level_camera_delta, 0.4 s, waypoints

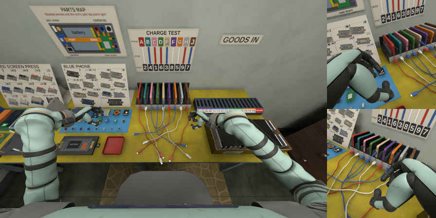R 132 472 280, -56 82 -9, -15 0 99, 11, tips 14 23 90, 15 56 91, 5 37 62. L -286 430 280, 57 82 3, 5 0 -100, 14, tips 14 -21 91, 14 -58 91, 6 -37 62. Base. Head 0 49. Camera 1443, 0 79 62, 100 0 0

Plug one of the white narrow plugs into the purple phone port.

R405530497501487501501t500499500i500500500m499500500 L500500500500500500501t500500500i500500500m500500500 B500500500
